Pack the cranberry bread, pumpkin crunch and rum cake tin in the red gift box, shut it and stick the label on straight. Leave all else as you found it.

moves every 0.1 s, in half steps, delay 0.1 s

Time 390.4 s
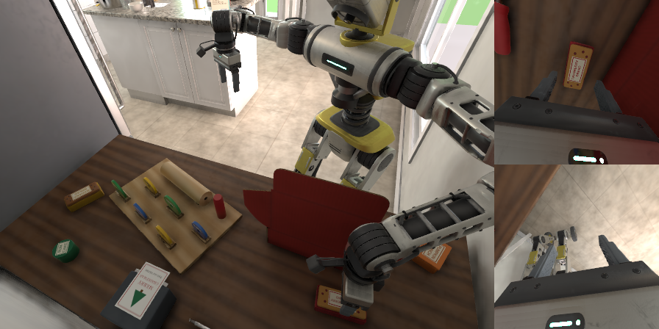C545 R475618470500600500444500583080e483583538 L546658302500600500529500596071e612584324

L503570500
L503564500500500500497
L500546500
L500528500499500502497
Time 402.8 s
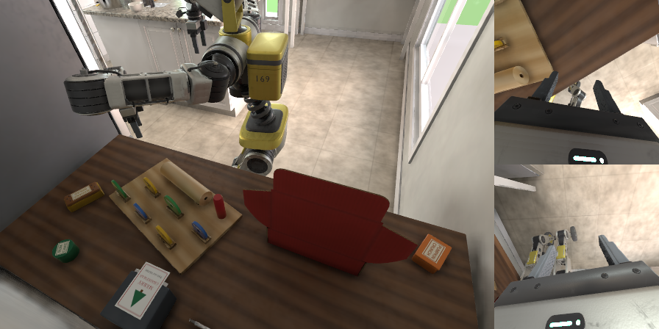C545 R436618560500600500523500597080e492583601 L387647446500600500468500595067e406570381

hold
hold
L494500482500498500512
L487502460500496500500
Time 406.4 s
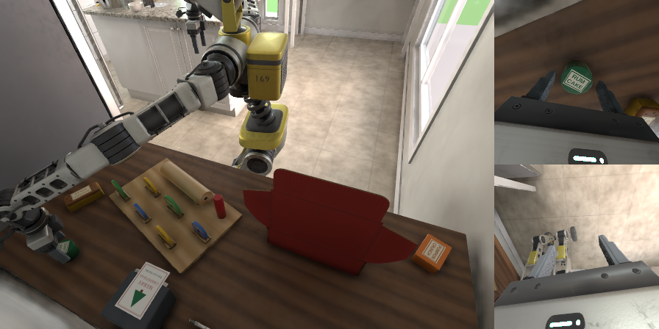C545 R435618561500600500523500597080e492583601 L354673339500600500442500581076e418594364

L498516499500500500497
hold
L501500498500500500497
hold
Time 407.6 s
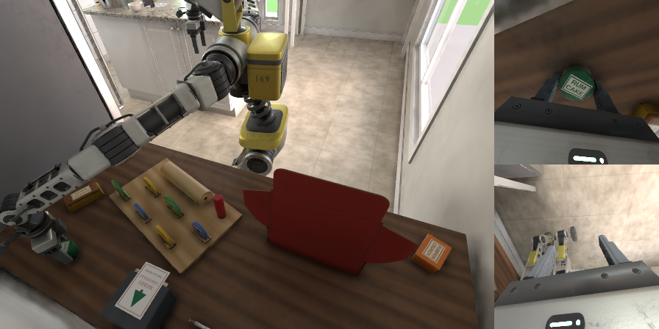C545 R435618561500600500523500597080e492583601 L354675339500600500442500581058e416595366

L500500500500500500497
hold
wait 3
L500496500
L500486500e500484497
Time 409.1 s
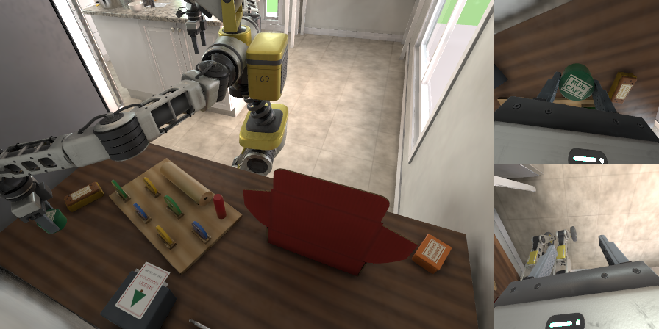C545 R435618561500600500523500597080e492583601 L359644348500600499442500581057e429581355

L555496614
L555498617
L558500616
L559502618
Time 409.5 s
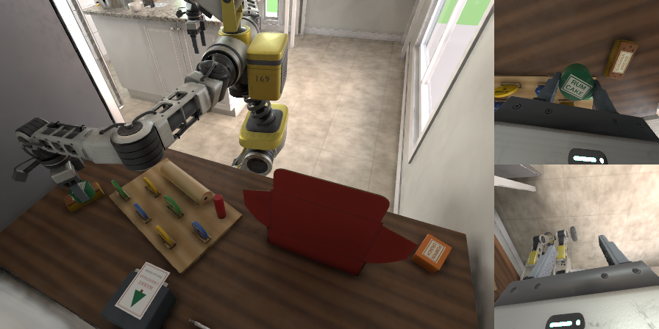C545 R435618561500600500523500597080e492583601 L371643372499600499442500581057e439583350

L558502616e496492505
L557502618e485486508
L558500619e471482515
L559502618
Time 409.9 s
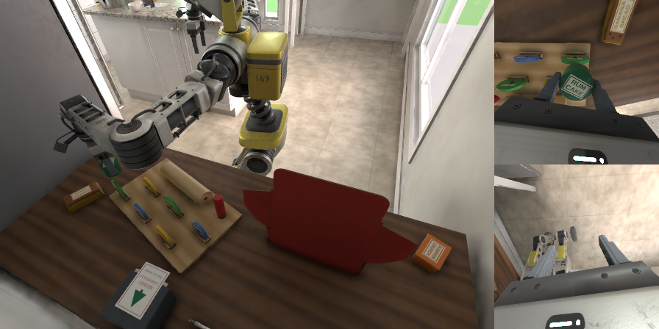C545 R436618561500600500523500597080e492583601 L383643397499600499442500581057e438582350

L559500618
L559502618
L558502619
L558502619e419460572
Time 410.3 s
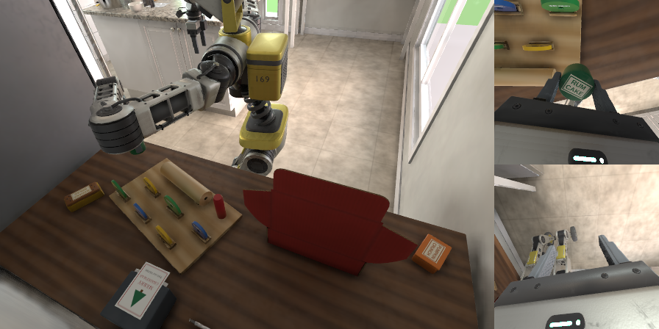C545 R435618561500600500523500597080e492584601 L395643422499600499442500581057e428577357

L558500619
L558500616
L557502611
L551502600
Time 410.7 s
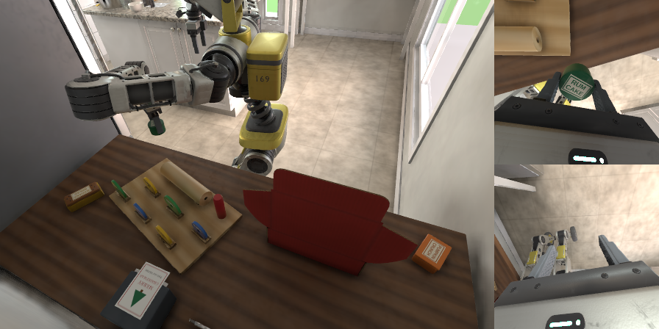C545 R435618561500600500523500597080e492583601 L407643447499600499442500581057e410570375

L536502571e463486579
L521502542
L510500519
hold
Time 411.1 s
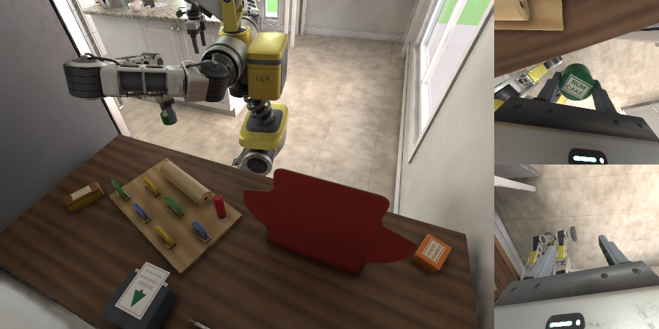C545 R435618561500600500523500597080e492583601 L414643460500600499442500581057e401567392

hold
hold
B497500504
B491500513
B483500525
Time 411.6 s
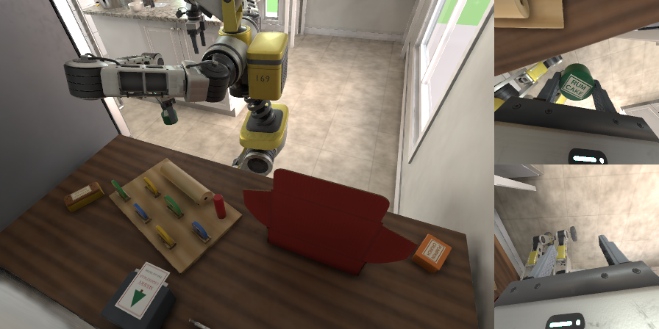C545 R435618560500600499522500597080e492583601 L415643460500600500441500581057e402567392

B475499538
R500498497 B468498550
L501500498 B463498559
B458498566
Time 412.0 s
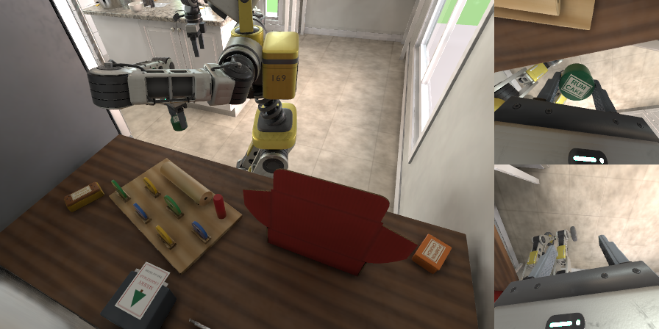C545 R436618548500600500507500600080e485583597 L431643446500600500430500571057e429567377

L501498498 B454497571
L501498498 B452497574
B452497575
L500500500 B453496574
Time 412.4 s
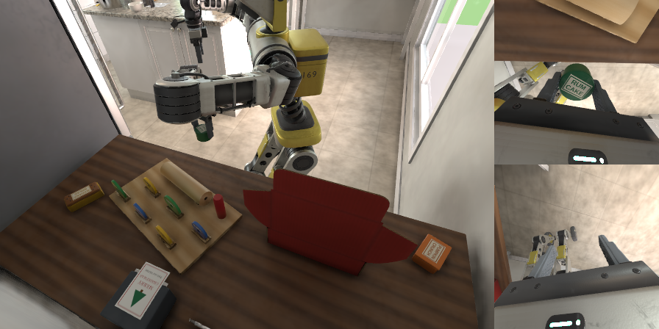C545 R440618533500600500488500599080e479583591 L455643431500600500417500556057e460567365

B456496570
B460497564
B465498555
B471499546
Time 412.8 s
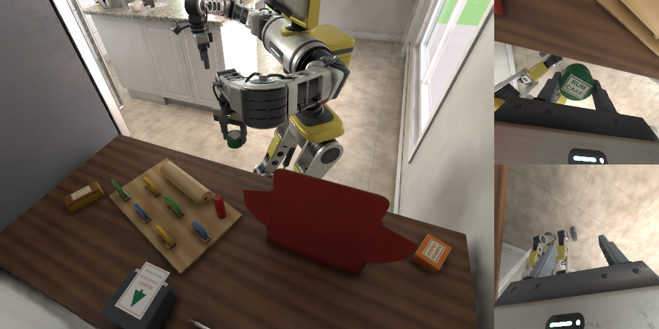C545 R447618518500600500468500595080e473583583 L482643422500600500407500538057e503567358

B478500535
R499502502 B486500522
L497500500 B494500509
R499502502 L496500502 B499500506
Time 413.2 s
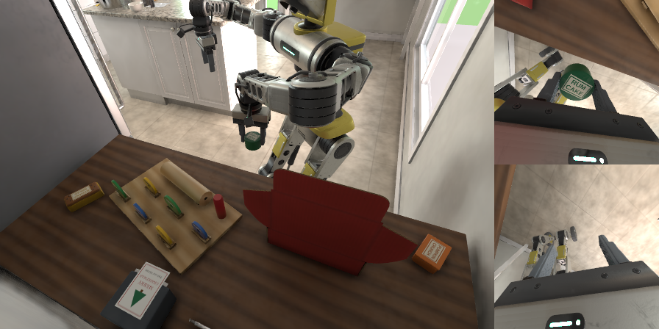C545 R451618512500600500459500591080e471583578 L495643419500600500404500529057e526567357

B501500514
B500500527
B500500538
B500500548
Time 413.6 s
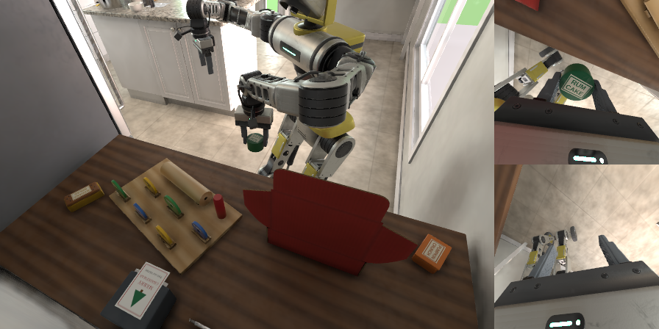C545 R449618506500600500454500589080e467583575 L498643416500600500403500524057e531567357

R498500499 L501500498 B500500556
B499500564
B499500570
B500500575
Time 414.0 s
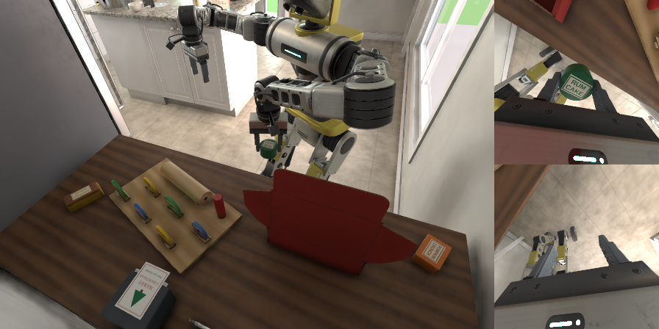C545 R445618484501600500437500577080e447583553 L512643406500600500400500503057e558567355

B500500577
R500500497 B500500578
B500500577
B500500574
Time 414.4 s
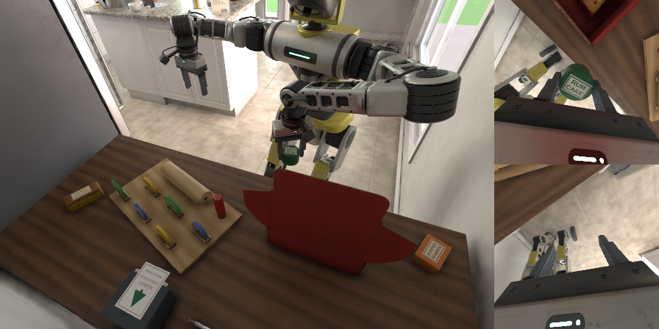C545 R445618461501600500422500563080e434583533 L527643399500600500402500482057e579567358

B500500569
B500500563
B500500556
R499500502 B500500548
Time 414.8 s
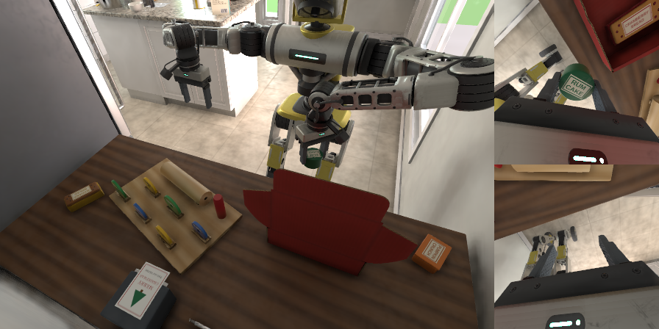C545 R450618440500600500411500545080e425583507 L543643396500600500407500463057e603567366

B500500538
B500500526
R500500503 B500500515
L497498500
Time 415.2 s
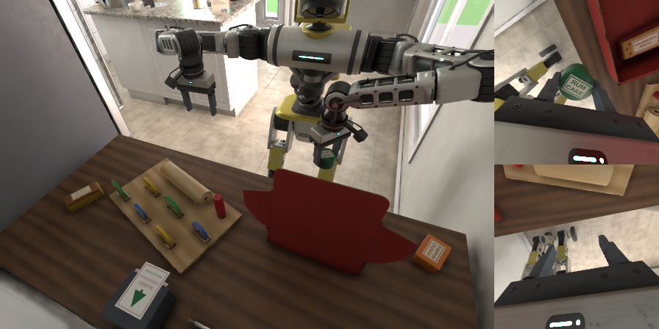C545 R454618430500600500407500536080e422583491 L551643395500600500412500453057e616567373

R499500502
hold
hold
hold
L501500487500510500500
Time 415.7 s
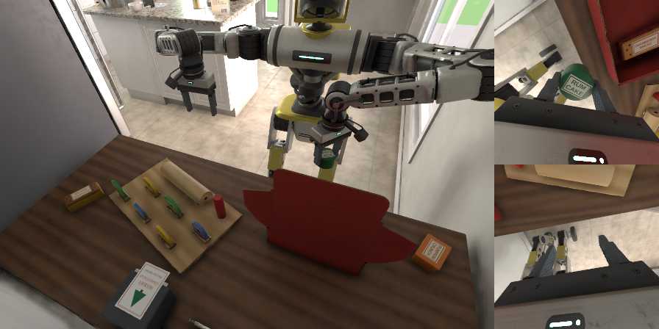C545 R455618430500600500407500536080e422583491 L551643395500600500412500453057e616567373

L501500472500522500500
L501502450500538500500
L501502432500552500500
L501502419500560500500
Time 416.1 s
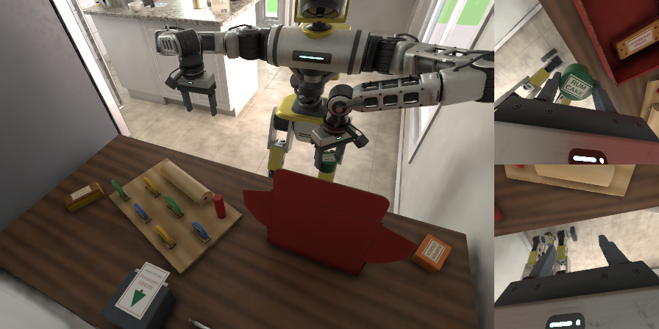C545 R455618430500600500407500536080e422583491 L551643389500600500405500468057e619568374

L500502415500564500500
L500504415500566500500e501510498
L500504421499564502500e498506499
L501502438499550502500
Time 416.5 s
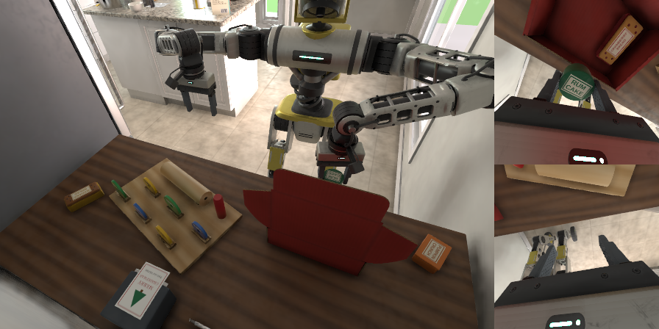C545 R455618430500600500407500536080e422583491 L551644371500600501401500514057e621571374

L501500456500534500500
L500500476498518499500
hold
L500498500499502502500
